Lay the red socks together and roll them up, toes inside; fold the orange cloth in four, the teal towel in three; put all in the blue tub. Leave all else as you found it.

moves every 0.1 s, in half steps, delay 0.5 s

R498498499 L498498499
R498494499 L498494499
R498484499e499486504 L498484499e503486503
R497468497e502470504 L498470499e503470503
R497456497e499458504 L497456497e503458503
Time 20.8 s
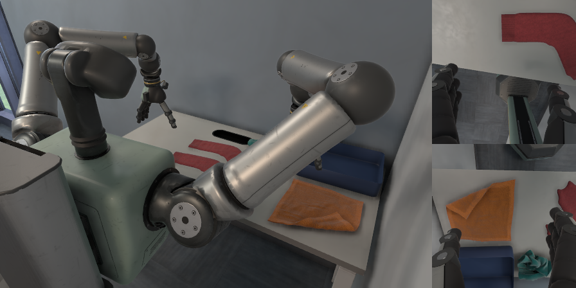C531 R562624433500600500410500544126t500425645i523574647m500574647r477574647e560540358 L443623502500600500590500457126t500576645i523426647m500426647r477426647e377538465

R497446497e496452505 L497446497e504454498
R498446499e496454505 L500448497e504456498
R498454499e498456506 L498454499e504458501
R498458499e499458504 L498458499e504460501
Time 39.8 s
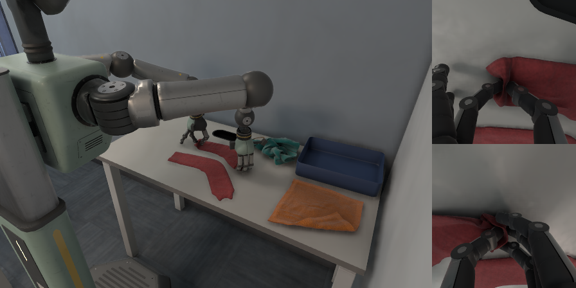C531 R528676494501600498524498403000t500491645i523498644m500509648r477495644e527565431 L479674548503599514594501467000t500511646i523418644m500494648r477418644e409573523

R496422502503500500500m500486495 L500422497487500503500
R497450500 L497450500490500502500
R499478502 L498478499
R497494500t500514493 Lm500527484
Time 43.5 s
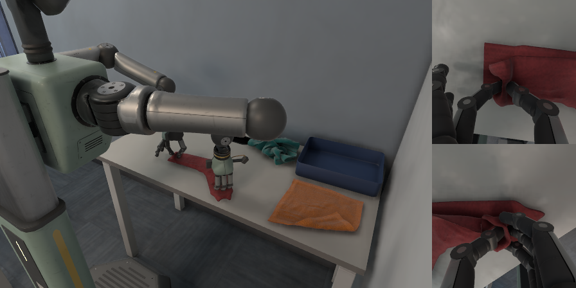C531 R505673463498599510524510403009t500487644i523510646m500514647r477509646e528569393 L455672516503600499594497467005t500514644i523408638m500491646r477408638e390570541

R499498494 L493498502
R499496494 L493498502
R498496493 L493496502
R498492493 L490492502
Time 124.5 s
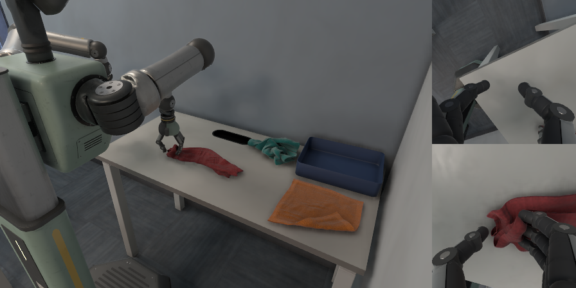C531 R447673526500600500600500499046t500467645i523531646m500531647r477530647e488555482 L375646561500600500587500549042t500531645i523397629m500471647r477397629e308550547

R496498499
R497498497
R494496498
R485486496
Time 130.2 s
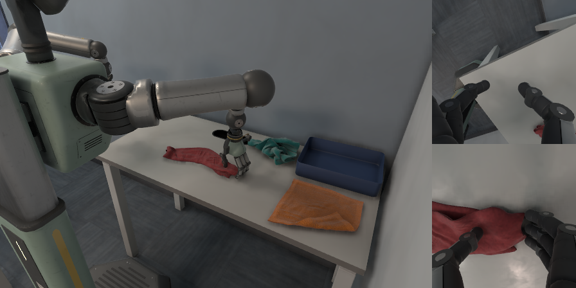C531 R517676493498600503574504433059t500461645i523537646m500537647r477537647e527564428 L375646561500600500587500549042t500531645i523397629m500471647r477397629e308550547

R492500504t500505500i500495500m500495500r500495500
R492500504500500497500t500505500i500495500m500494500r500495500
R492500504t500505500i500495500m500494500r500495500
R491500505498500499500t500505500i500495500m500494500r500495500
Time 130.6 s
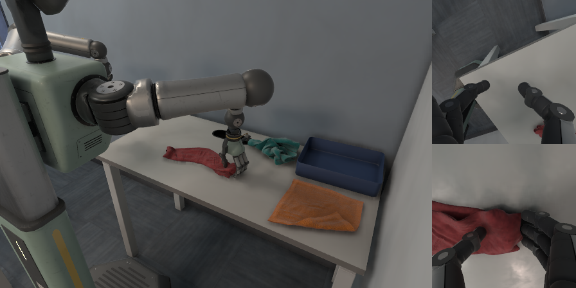C531 R516676493498600502574503433049t500465645i523532646m500532647r477533647e527564429 L375646561500600500587500549042t500531645i523397629m500471647r477397629e308550547

R492500506t500505500i500495500m500494500r500494500
R493502505t500505500i500495500m500494500r500494500
R495502503t500504500i500495500m500494500r500494500
R495500503498500499500t500504500i500495500m500494500r500494500
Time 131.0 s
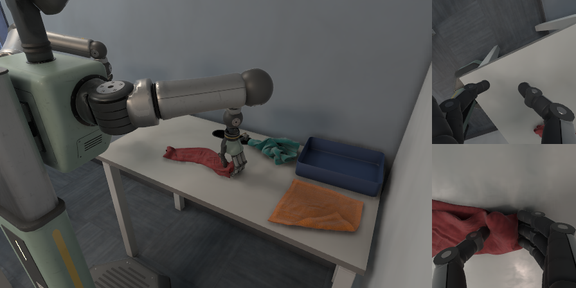C531 R514675495499600502574502433036t500472645i523526646m500525647r477526647e527564431 L375646561500600500587500549042t500531645i523397629m500471647r477397629e308550547

R495502503t500504501i500495500m500494500r500494500
R495502503i500495500m500494500r500494500
R496502502t500503501i500495500m500494500r500494500
R496502502t500504501i500495500m500494500r500494500
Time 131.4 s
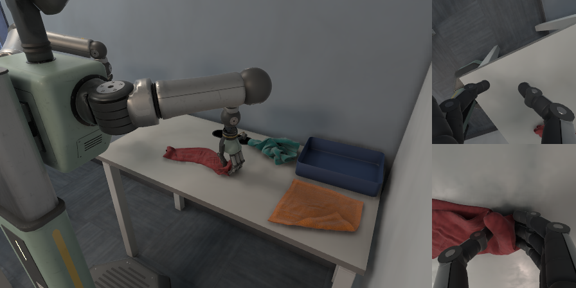C531 R513676496499600501574502433023t500478644i523520647m500519647r477520647e526564433 L375646561500600500587500549042t500531645i523397629m500471647r477397629e308550547

R497502500498500499500t500504501i500495500m500494500r500494500
R497502500t500504500i500495500m500493499r500494499
Rt500505500i500495500m500493499r500494499
R498504499t500505500i500495500m500492499r500494500
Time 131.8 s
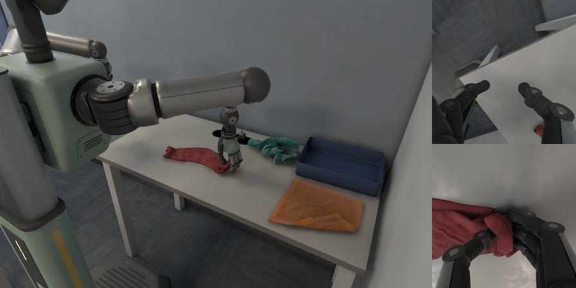C531 R512675497500600501574501433013t500483644i523515647m500513647r477514647e526564434 L375646561500600500587500549042t500531645i523397629m500471647r477397629e308550547

Rt500501500i500495500m500497499r500495500
R498500499498500499500t500499500i500494500r500494500
R496488502492500491500i500494500
R489472507486500483500t500504498i500498498m500493497r500497498
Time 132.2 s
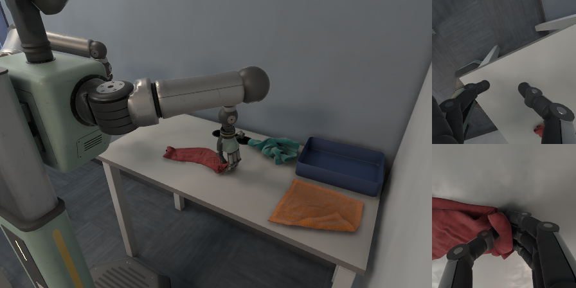C531 R511675498500600500574500433005t500487645i523510647m500509648r477508647e525564435 L375646561500600500587500549042t500531645i523397629m500471647r477397629e308550547

R485460511482500480500t500512495i500496497m500491496r500495496
R488460508486500483500t500517493i500494496m500488495r500493496
R492474504490500490500t500518492i500493497m500487495r500492496
hold
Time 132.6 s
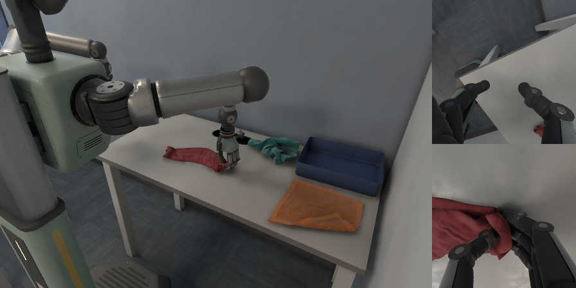C531 R511675498501600499574499433005t500486646i523505647m500509648r477504648e525563438 L375646561500600500587500549042t500531645i523397629m500471647r477397629e308550547

hold
Rr500496498
hold
hold
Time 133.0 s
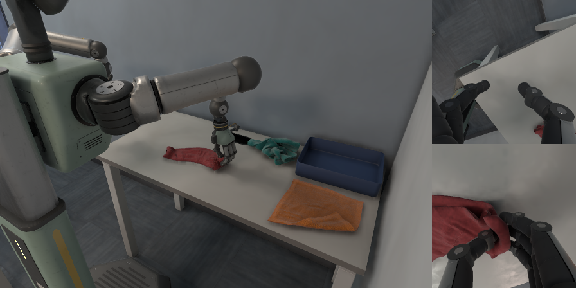C531 R509668500514598489573482434003t500487645i523502646m500509648r477500645e520559448 L375646561500600500587500549042t500531645i523397629m500471647r477397629e308550547

hold
hold
R499498502498500499500
R490496510491502492500e472490547
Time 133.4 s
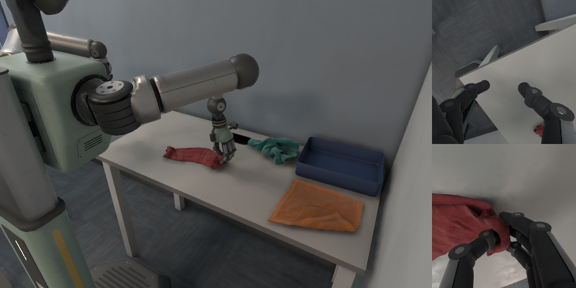C531 R509667500514598488573481434003t500488645i523502646m500509648r477498645e519559449 L375646561500600500587500549042t500531645i523397629m500471647r477397629e308550547

R476492519483504483500e445484587
R467494530479504478500e420486610
R462500536479506478500e410498610
R464510535482506480500e406512599
R467520530486504486500e409516583
R475528521e429518558
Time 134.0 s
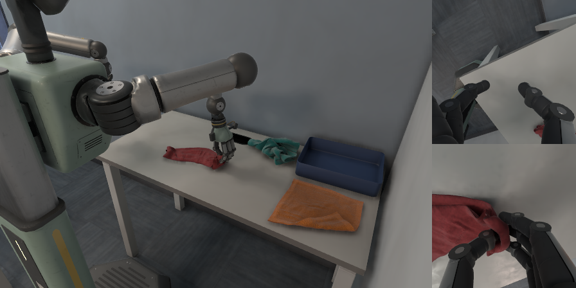C531 R508667501518597483571476434003t500488645i523502646m500509648r477498645e514557458 L376646560500600500587500549042t500531645i523397629m500471647r477397629e308551547

R482526516i500495497m500486494
R492516506509500508500t500509496i500501499m500492496r500503500
R497506503519500518500t500497499i500512501m500504498r500515502
R500498500527500524500t500488500i500519501m500512498r500518501
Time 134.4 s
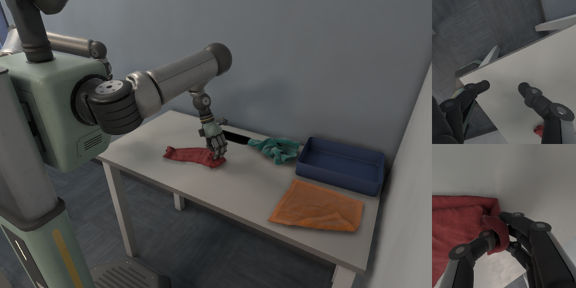C531 R500668508531590469564456437003t500489645i523502646m500510649r477498645e494558478 L375646561500600500587500549042t500531645i523397629m500471647r477397629e308550547

R497498500531500528500t500486501i500519501m500512498r500518501e581492424
R497498500531500528500t500487501i500512500m500512499r500517501e583512415
R497496503528498526500t500494500i500505500m500505500r500509501
R494496508522500521500t500498500m500501500
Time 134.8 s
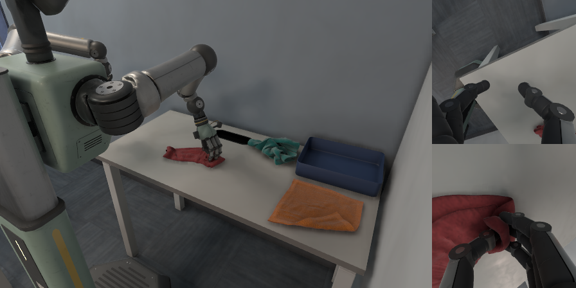C531 R497673512530591471564458436004t500489644i523504646m500510648r477500645e495558478 L375646561500600500587500549042t500531645i523397629m500471647r477397629e308550547

R488498511517500517500
R483496514514500514500
R480496518513500513500
R479496519510500510500
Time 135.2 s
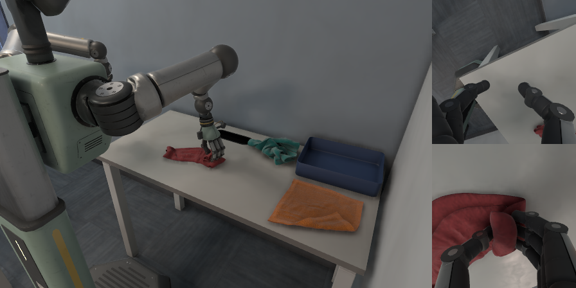C531 R496673513510599491570486430029t500476645i523522647m500523646r477521646e512558461 L375646561500600500587500549042t500531645i523397629m500471647r477397629e308550547

R480494518509500508500t500498500i500502500m500502500r500502500
R484476513502500501500t500495500i500505500m500505500r500505500
R491458505491500492500i500505500r500505500
R508448491487500487500
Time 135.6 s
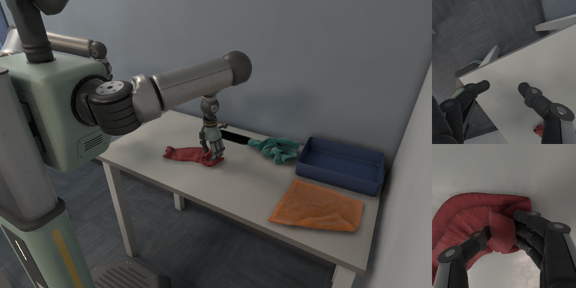C531 R492672516498600503570504429030t500475645i523523646m500523646r477523647e516559454 L375646561500600500587500549042t500531645i523397629m500471647r477397629e308550547

R526448472489498488500
R547464448492498494500
R564484431
R569492425
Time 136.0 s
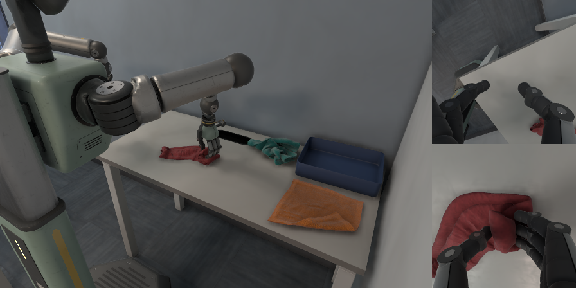C531 R489669520495600506570508429035t500473645i523525647m500526646r477525647e515557456 L375646561500600500587500549042t500531645i523397629m500471647r477397629e308550547

R568492429500498500500
R553494442
R537494461e517512457
R519498477
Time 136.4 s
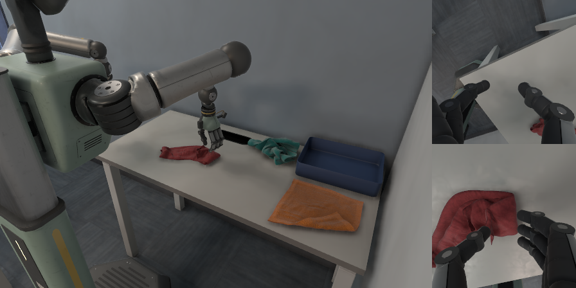C531 R496660513502600499571498430040t500471645i523528647m500528646r477528647e518551449 L375646561500600500587500549042t500531645i523397629m500471647r477397629e308550547

hold
hold
hold
R498498499
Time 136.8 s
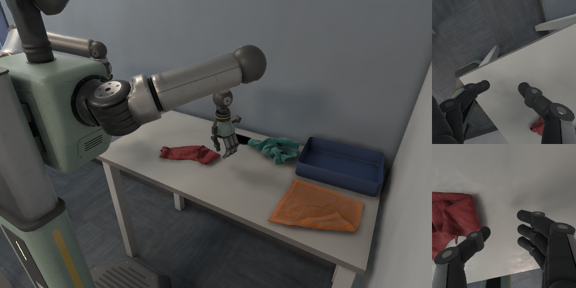C531 R510659499501600499572498431040t500470645i523528647m500528646r477528647e524552435 L375646560500600500587500549042t500531645i523397629m500471647r477397629e308550547

R493502505502500501500
R483510517503498503500
R469520534506498505500
R456528547509496508500
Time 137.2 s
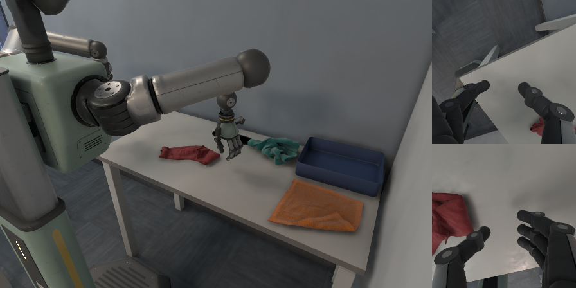C531 R511659498502600499572498431040t500470645i523528647m500528646r477528647e524552434 L375646561500600500587500549042t500531645i523397629m500471647r477397629e308550547

R451532553510496510500
R453532552510496510500
R463532539509498508500
R477530522506498505500
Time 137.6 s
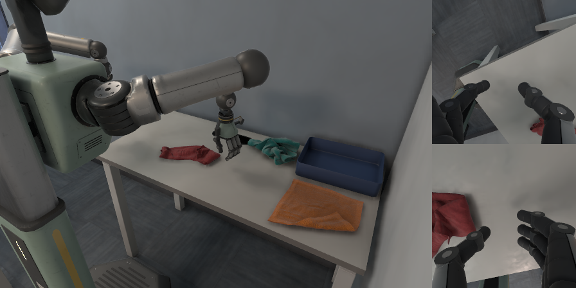C531 R509661501500600500572500431040t500470645i523528647m500528646r477528647e524554437 L375646560500600500587500549042t500531645i523397629m500471647r477397629e308550547

R488528511505498504500
R496528502
R501522498
hold
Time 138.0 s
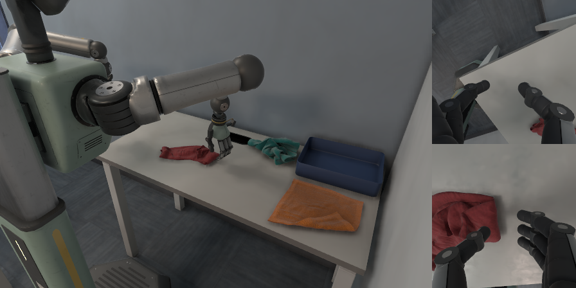C531 R498668512493600506574510433040t500470645i523528647m500528646r477528647e522560444 L375646561500600500587500549042t500531645i523397629m500471647r477397629e308550547

hold
hold
hold
R498500499r500499500
